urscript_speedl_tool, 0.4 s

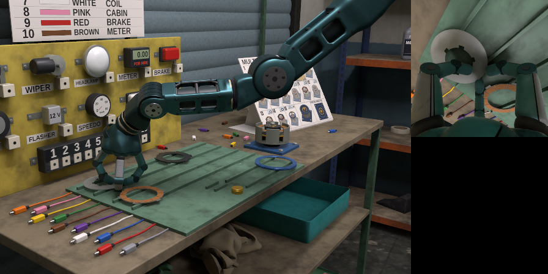R -205 403 1018, -12 99 5, 92 13 -37, 25, tips 0 -23 136, 17 10 135, -17 10 135. Base. Camera 414, 0 26 97, 100 -1 0

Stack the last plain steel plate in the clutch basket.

speedl(in_tool([0.018, 0.005, -0.034, 0.00, 0.00, 0.02]), a=5)
rq_move(238)
set_thumb([0.000, 0.005, -0.001])
set_index([-0.002, -0.005, 0.000])
set_middle([0.009, -0.003, -0.003])
set_base([0.000, 0.000, 0.000])
